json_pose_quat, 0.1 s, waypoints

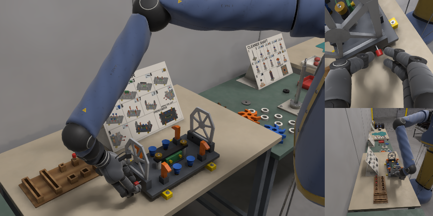R 664 -30 65, -34 -45 -82, -53 82 -23, 21, tips 0 -22 176, 15 21 178, -15 23 179. Base. Camera 273 826 919, 27 -82 -50, -95 -32 1
{"arm": {"position": [0.664, -0.030, 0.065], "rotation": [0.233, 0.238, -0.924, 0.185], "gripper": 0.021, "thumb": [0.000, -0.022, 0.176], "index": [0.015, 0.021, 0.178], "middle": [-0.015, 0.023, 0.179]}, "base": [0.000, 0.000, 0.000]}

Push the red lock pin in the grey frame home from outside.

{"arm": {"position": [0.667, -0.008, 0.065], "rotation": [0.232, 0.239, -0.925, 0.185], "gripper": 0.022, "index": [0.015, 0.022, 0.178]}}
